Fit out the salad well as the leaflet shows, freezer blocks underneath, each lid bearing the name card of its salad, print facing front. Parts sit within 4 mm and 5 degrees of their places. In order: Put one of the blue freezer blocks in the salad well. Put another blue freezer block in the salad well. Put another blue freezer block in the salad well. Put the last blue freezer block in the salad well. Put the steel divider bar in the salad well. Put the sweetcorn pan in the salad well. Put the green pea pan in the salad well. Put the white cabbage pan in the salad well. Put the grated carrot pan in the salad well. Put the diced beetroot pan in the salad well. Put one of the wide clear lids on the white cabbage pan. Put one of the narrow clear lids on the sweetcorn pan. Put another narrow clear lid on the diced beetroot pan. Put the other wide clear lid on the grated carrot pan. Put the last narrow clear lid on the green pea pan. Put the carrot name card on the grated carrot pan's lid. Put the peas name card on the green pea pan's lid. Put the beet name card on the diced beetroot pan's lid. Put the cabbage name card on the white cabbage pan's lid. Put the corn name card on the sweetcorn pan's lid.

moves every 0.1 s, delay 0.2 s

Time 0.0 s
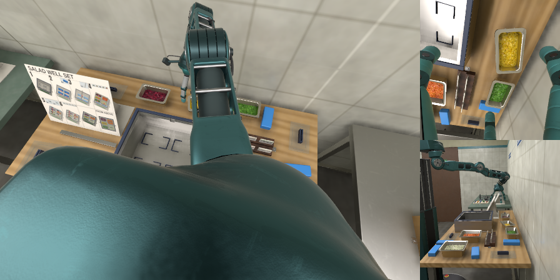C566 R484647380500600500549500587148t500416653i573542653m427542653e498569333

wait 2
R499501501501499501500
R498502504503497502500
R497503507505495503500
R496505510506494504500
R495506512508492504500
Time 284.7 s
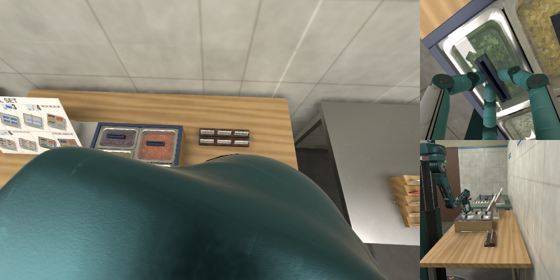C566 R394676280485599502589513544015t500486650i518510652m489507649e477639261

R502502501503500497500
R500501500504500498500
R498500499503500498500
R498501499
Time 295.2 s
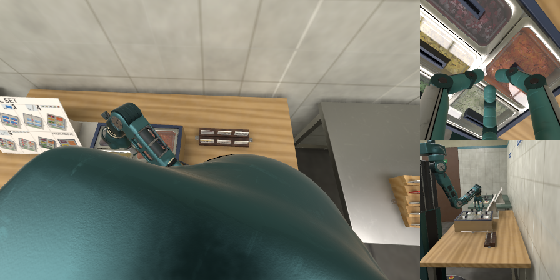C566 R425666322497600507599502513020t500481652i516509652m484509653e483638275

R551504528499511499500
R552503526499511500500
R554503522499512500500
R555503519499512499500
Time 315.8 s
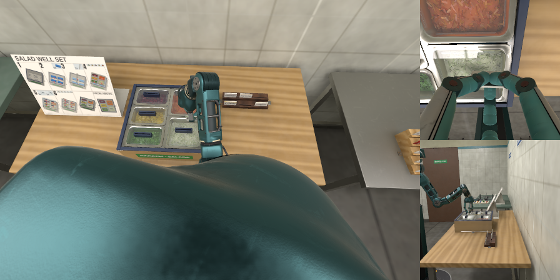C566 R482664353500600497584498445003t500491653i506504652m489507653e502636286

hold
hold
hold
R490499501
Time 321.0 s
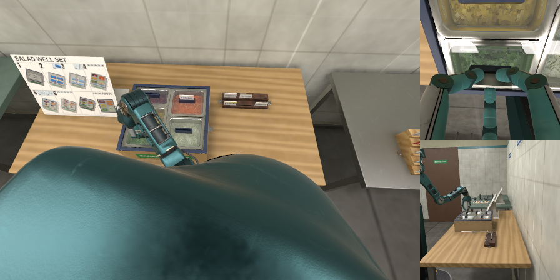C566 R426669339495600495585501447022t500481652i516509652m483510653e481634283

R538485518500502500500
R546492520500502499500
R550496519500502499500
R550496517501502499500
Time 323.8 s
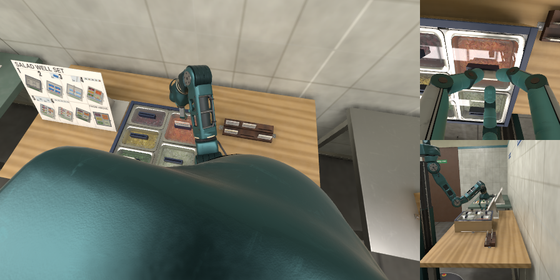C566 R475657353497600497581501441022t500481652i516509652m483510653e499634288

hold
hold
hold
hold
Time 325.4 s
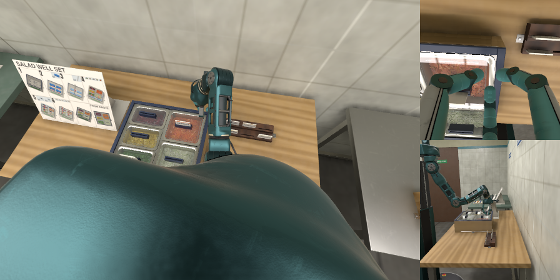C566 R495668362498600498579500438022t500481652i516509652m483510653e508634291

R548523507501502499500
R545521505501502499500
R541519503
R531513502501501499500
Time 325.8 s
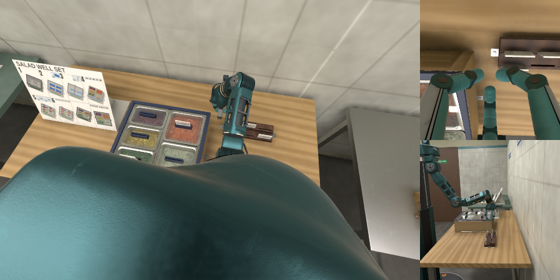C566 R515677366499600499577500436022t500481652i516509652m483510653e515633292

R521509500
R509504500
hold
R500500500
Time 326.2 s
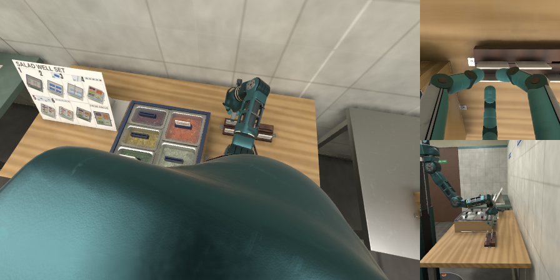C566 R528683367499600500576500435022t500481652i516509652m483510653e521631293

hold
R500501500
R500509499
R500518499
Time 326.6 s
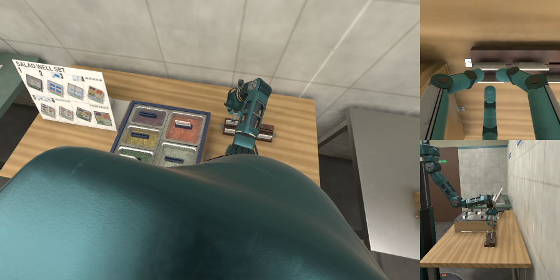C566 R529684367500600500576500435022t500481652i516509652m483510653e521631293

R500526499500500499500
R500528499
R499524499
R500516500501500500500
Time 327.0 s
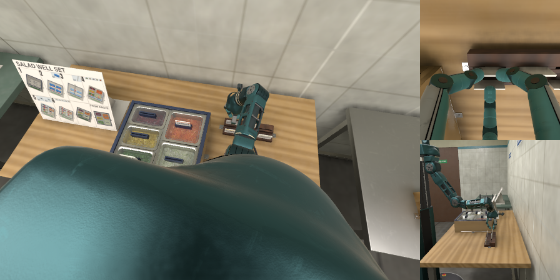C566 R529692367500600500576499435022t500481652i516509652m483510653e521631293

R500507500
hold
R500500500
hold
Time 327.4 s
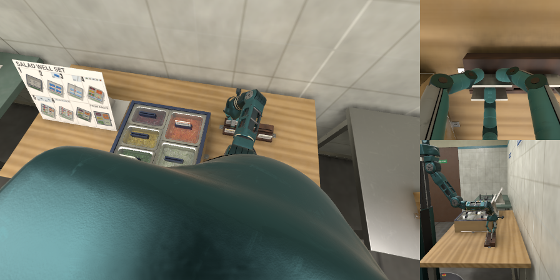C566 R529698366501600500576500435022t500481652i516509652m483510653e521631293

hold
Rt500502500i499499500m503498499
Rt500505500i497498500m505497499
Rm505497500
Rt500505500i497498500
Rt500505500i496498500m504498500
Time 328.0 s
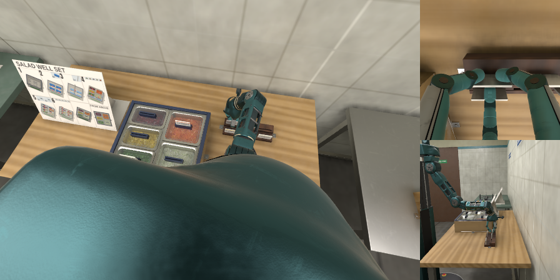C566 R529698366501600500576500435019t500483652i516509652m485509652e521631293

Rt500505500m504497500
Rt500505500i496498500m505497500
Rt500499500i496498500m500500499
Rt500499500i496498500m500500499
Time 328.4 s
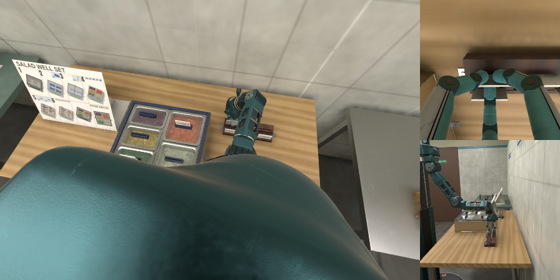C566 R529698366501600500576500435009t500489653i512507652m489506653e521631293

Ri496497500
Rt500501499i499499499m502499499
Rt500505498i496497497m506496497
Rt500508496i492495494m511494494
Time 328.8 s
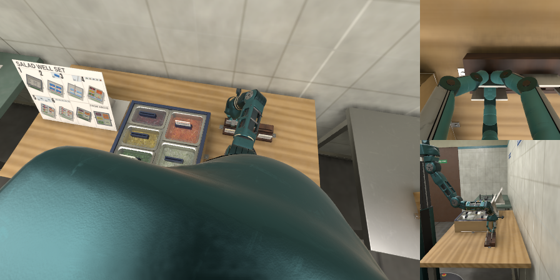C566 R529698366501600500576500435007t500488653i508505653m488507653e521631293

Rt500509496i490494494m513493493
hold
hold
R500499500t500506497
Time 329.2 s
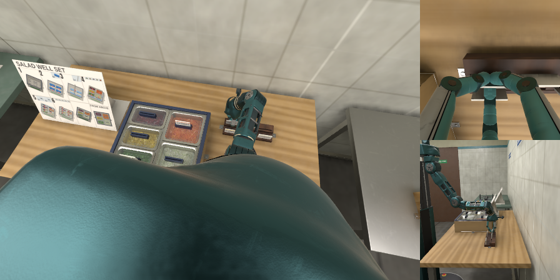C566 R529698366501600500576500435002t500492651i507504651m489506652e521631293

R500492500
R499484501
R494472503
R487464505
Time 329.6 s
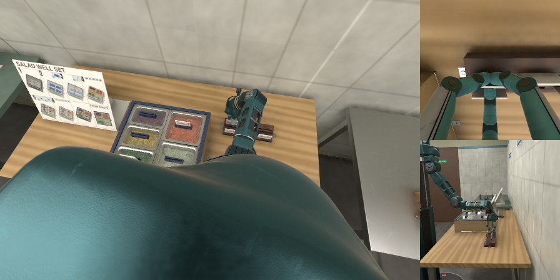C566 R529696366501600501576500435002t500492651i507504651m489506652e521631292

R473463510499500500500
R460469515
R451477517
R447482515499500501500
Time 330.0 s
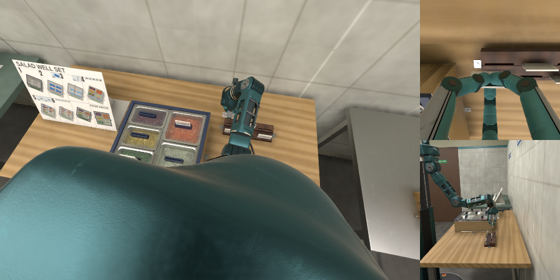C566 R521682369500600500576500435002t500492651i506504651m489506652e518631294

R445485512498500501500
R445485510
R445486507
R444485505
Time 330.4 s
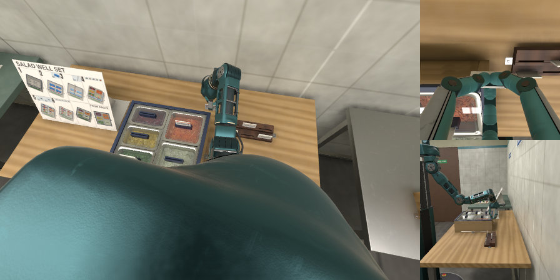C566 R500675375500600498576499435002t500492651i506504651m489506652e510628299

R444486501499500501500
R444486499
R444486496
R445486494499500500500
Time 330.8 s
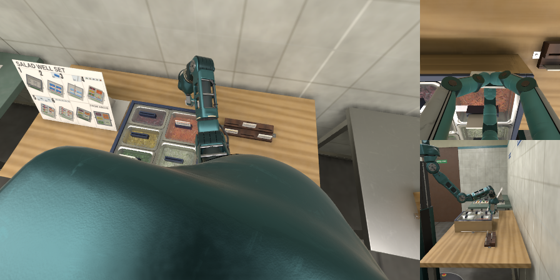C566 R477669377499600497576498435002t500492651i506504651m489506652e500626303

R445486491
R445486489499500501500
R446487486
R447489484499500501500
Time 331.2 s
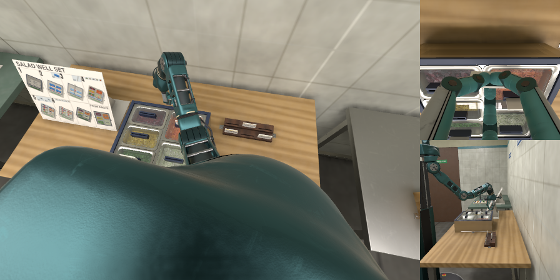C566 R454663374500600496576498435002t500492651i506504651m489506652e489622304

R452498482
R459506484
R474514489
R487515495
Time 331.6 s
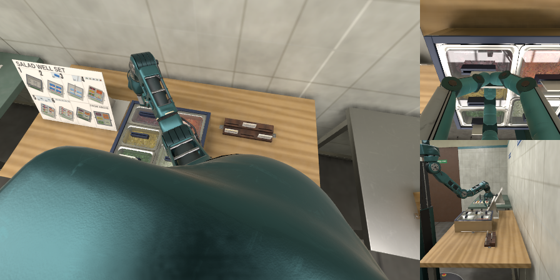C566 R433661367499600495576497435002t500492651i506504651m489506652e478619303

R497511498
hold
hold
hold
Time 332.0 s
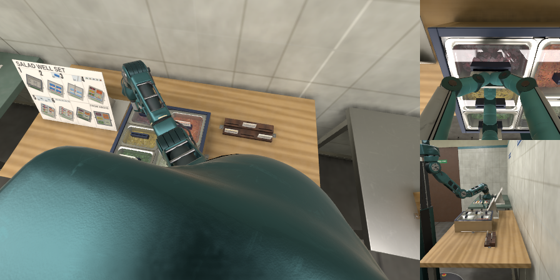C566 R428666365499600495576497435002t500492651i506504651m489506652e475620301

R500501499499500498500
R500501499499501496500
R500501499499501495500
R500501499499501495500
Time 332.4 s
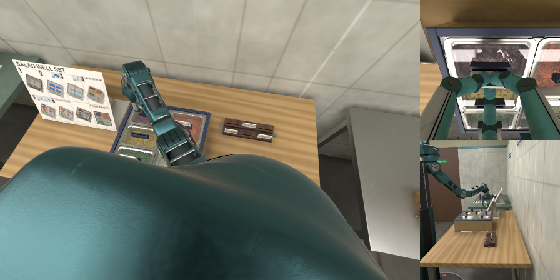C566 R428666365500600494576496435002t500492651i506504651m489506652e475620301

R500501499
R500502500
R501503501
R500502502
